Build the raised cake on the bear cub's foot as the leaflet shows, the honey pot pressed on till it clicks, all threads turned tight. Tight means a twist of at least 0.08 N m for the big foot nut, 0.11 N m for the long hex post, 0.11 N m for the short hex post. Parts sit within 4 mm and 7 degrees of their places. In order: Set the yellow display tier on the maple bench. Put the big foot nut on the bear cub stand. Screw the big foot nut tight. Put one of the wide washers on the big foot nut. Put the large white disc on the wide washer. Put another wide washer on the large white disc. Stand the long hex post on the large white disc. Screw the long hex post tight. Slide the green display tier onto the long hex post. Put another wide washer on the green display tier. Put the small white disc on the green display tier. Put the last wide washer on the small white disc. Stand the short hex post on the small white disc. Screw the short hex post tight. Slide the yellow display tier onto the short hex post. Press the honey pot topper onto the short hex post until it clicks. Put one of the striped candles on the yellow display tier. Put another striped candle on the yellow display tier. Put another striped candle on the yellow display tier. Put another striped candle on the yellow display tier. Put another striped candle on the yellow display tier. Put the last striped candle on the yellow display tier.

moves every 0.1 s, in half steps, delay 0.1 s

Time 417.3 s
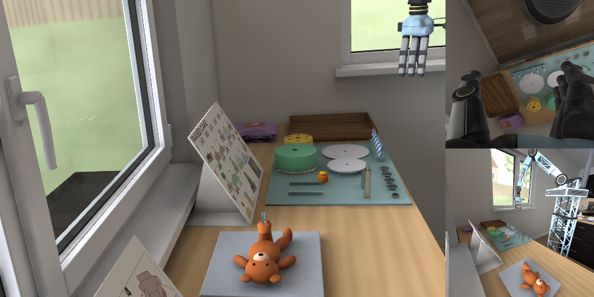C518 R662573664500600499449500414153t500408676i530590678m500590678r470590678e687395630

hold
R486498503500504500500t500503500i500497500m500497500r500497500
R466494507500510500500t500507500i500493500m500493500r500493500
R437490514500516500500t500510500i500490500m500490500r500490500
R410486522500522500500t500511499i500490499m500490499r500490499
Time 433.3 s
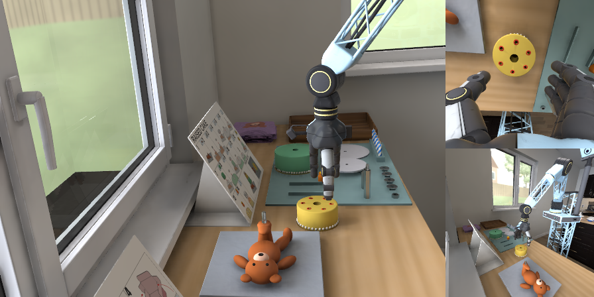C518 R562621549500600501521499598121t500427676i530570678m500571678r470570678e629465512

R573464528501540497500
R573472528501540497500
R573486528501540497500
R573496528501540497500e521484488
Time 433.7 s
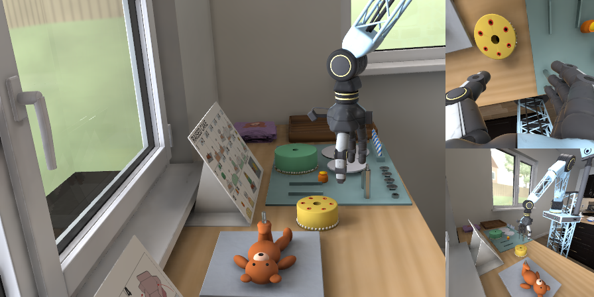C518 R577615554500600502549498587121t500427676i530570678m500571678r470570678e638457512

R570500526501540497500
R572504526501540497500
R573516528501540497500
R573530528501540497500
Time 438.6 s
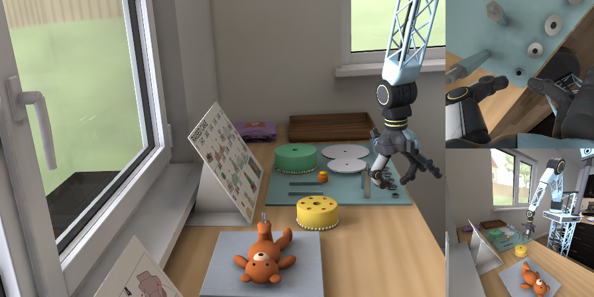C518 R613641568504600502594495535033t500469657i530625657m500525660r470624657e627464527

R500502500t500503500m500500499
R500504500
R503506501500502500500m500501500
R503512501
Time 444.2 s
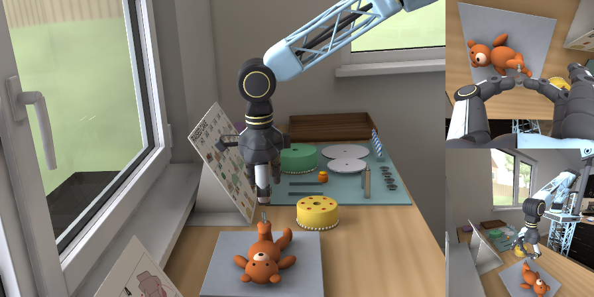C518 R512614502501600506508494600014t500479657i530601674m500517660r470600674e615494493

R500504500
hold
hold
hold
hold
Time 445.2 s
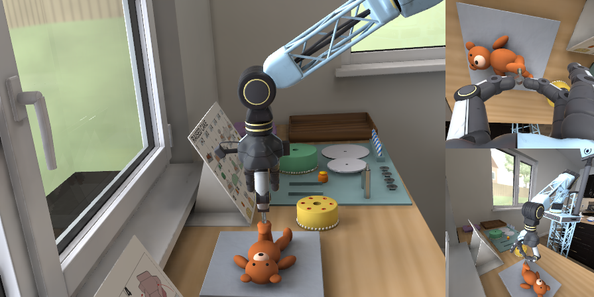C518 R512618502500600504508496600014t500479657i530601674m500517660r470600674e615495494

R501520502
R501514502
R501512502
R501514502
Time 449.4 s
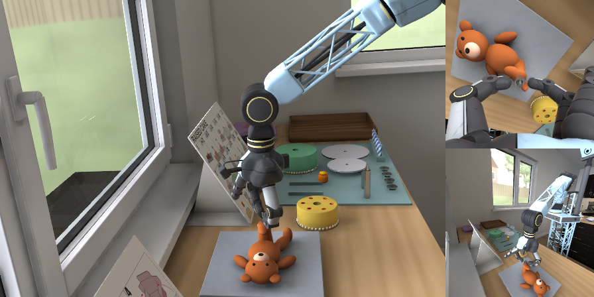C518 R511626502498600504457496590030t500472658i530624657m500525660r470623659e612496500

R499498498500408500500i500503497
R500498500500406500500
R500498500500406500500e494488539
R500498500500404500500
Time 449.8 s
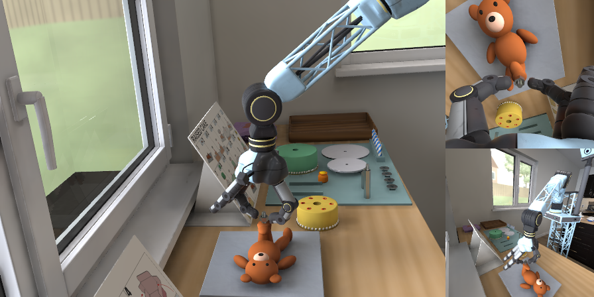C518 R511626502496600502410496543030t500472658i530622659m500525660r470623659e611493508

R500498500500404500500
R501500502500404500500
R500500500500402500500
R500500500500402500500
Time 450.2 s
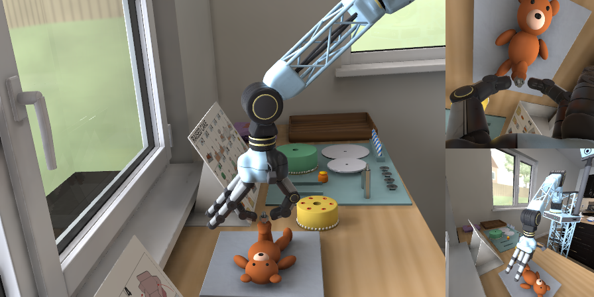C518 R511626502496600499403496474030t500472658i530623659m500525660r470623659e609492518

R502500499500404500500
R503500501500404500500
R500500500500402500500
R500498500500402500500e490512536
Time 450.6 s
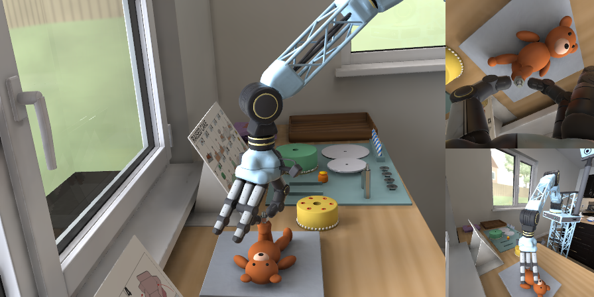C518 R512626502498600497444496417030t500472658i530623659m500525660r470623659e607493527

R500500500500404500500
R502498499500404500500
R503500503500404500500
R503500501500402500500
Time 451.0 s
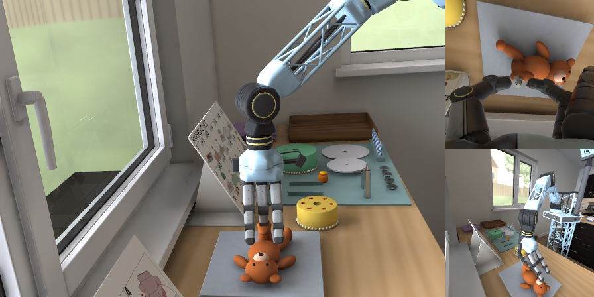C518 R512626501501600497511496401030t500472658i530623659m500525660r470623659e605496535

R502500499500402500500
R501500502501406502500
R501500502501424502500
R503500501500446500500
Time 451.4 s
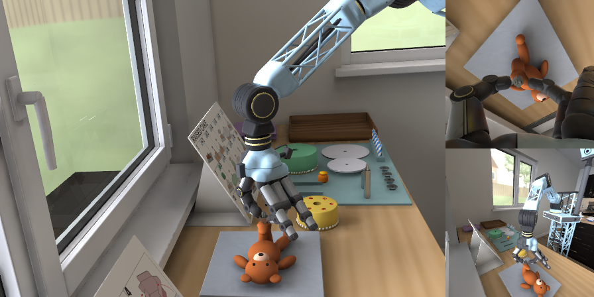C518 R512626502502600498572497430030t500472658i530623659m500525660r470623659e604498541

R500500500500470500500
hold
hold
hold
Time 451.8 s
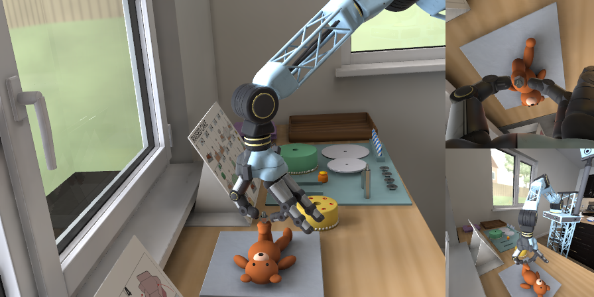C518 R512626502503600498584497445030t500472658i530623659m500525660r470623659e603499542

R500500500500504500500t500503500i500502498m500497500r500502498
R498500501t500505500m500495500
R497500499500506500500m500495500
R500500500500506500500t500504500m500495500
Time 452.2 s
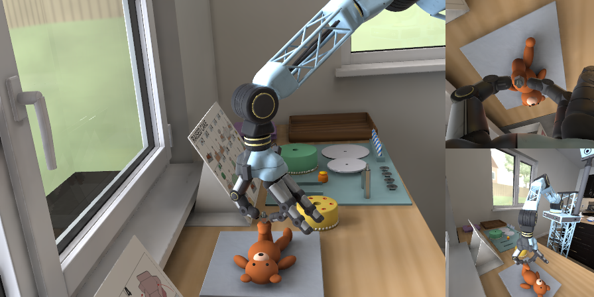C518 R512626502503600498583497444024t500475658i530622660m500522660r470622659e603500542

R500500500500506500500t500503500m500495500
R501498502500506500500t500503500m500495500
R500500500500506500500t500503500m500499500
R500500500500510500500t500499500
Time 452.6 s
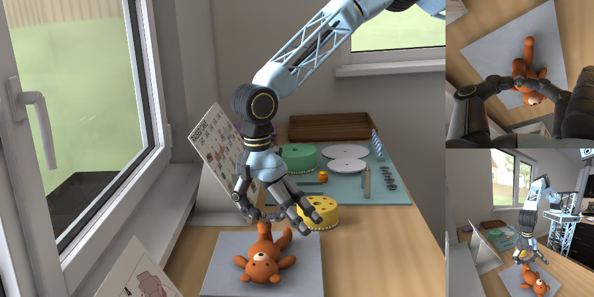C518 R512626502503600498580497440016t500478658i530622660m500518661r470622660e603499541

R500500500500526500500t500501498i500502498m500495497r500502498
R500500500500546500500t500504497i500498502m500490495r500498502
R500500500500568500500t500506497i500494505m500487494r500494505
R500500500499586498500i500492506m500489494r500491507
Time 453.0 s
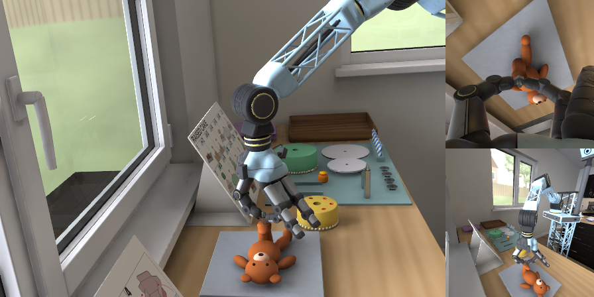C518 R512626502502600498563497422015t500479657i530620661m500517660r470620661e604498539

R498498501499596498500t500506498i500492506m500489495r500491506
R498498501500598500500i500494504m500489495r500494504
R498498501500596500500i500498502r500498502
R498500501498596501500t500506497
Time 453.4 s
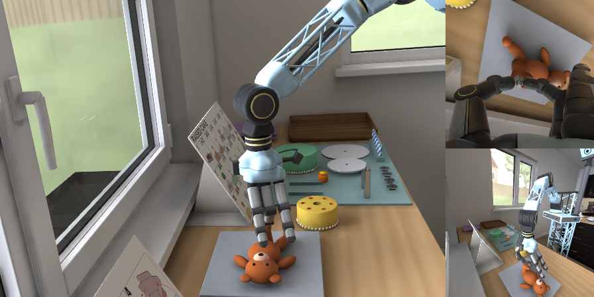C518 R511626502500600497500497400013t500479657i530607671m500516660r470606671e606495532

R498500501498596501500e509488456
R498500501500598500500i500499500r500499500
R498500501500598500500i500497502r500497502
R498500501500596500500i500496503r500496503
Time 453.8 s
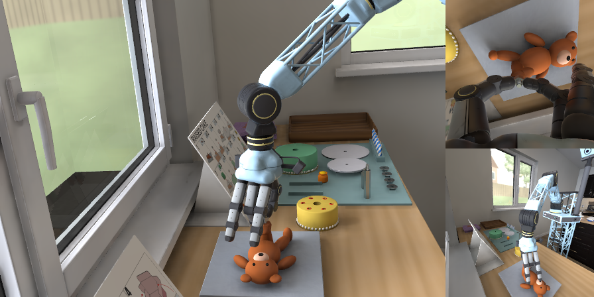C518 R511626502498600497435497424013t500479657i530607670m500516660r470607671e608493523

R498500501500596500500i500495503r500495503
R498500501499596498500i500499500r500499500
R501500502500596500500i500502498r500502498
R501500502500596500500t500507497i500500499r500500499
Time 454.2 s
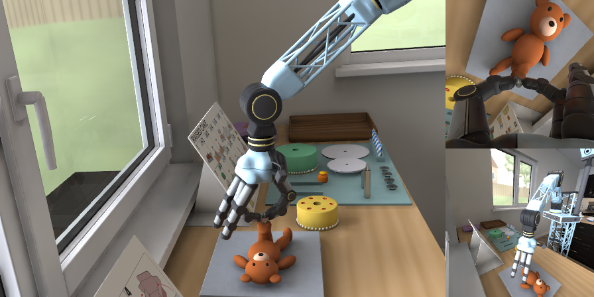C518 R511626502497600499401497484013t500479657i530603673m500515660r470603673e609493514

R501500502500596500500i500496502r500496502
R501500502500596500500i500494503r500494503
R500500500500598500500i500493503r500493503
R500500500500598500500
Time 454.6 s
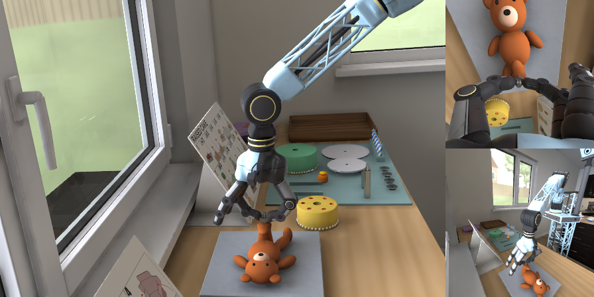C518 R511626503497600502414497551013t500479658i530600674m500515660r470600674e611495505

R501500502500596500500i500495502r500496502e506518455
R503500501500596500500
R502502499500596500500
R502502499500594500500
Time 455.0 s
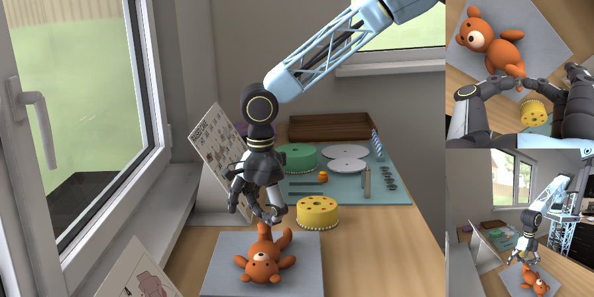C518 R511626503499600503468496595013t500479658i530595676m500515660r470595676e612498497

R502502499500592500500
R502500499500592500500
R502500499499594498500
R502502499499594498500
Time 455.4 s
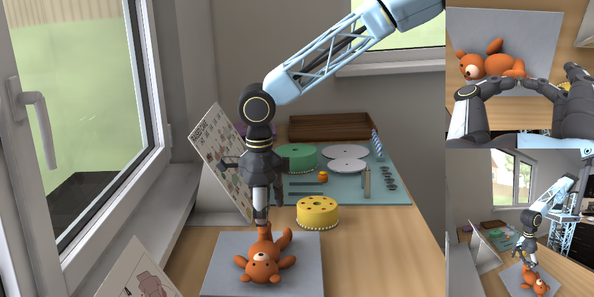C518 R512626503501600503535496594013t500479658i530595676m500515660r470595676e613502492

R502502499500592500500e503522473
R502502499500588500500
R502502499500570500500
R502502499500548500500
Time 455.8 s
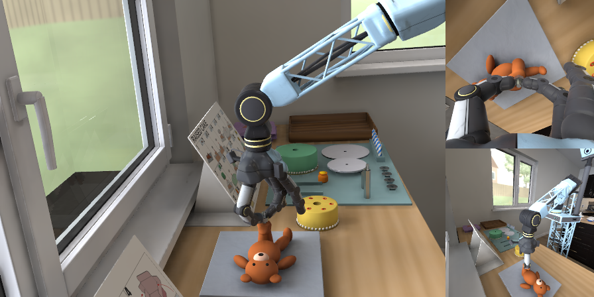C518 R512626503503600502584496554013t500479658i530595676m500515660r470595676e613506487

R500502500500524500500
R500502500500508500500
hold
hold
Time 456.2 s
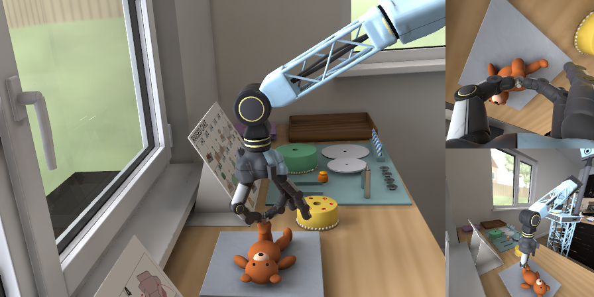C518 R512626502503600501592497539013t500479658i530595676m500515660r470595676e613507487

R500502500500496500500t500505498m500493497
R500502500500494500500t500501499m500498499
R500502500500492500500t500499500m500501500
R500502500500488500500
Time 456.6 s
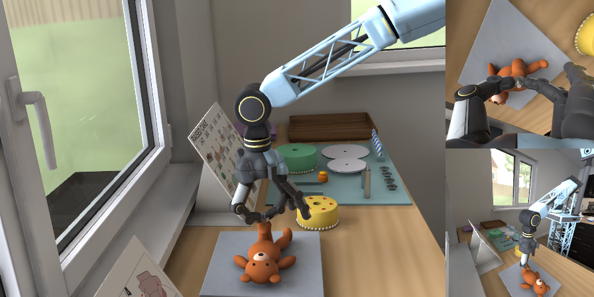C518 R512626502503600502591497542014t500479657i530595676m500516660r470595676e613506487

R500500500500472500500t500499500
R500500500500452500500t500499500m500501500
R501500502500430500500t500496500m500503500
R499500503500414500500t500491501i500511494m500509500r500511494e499486515
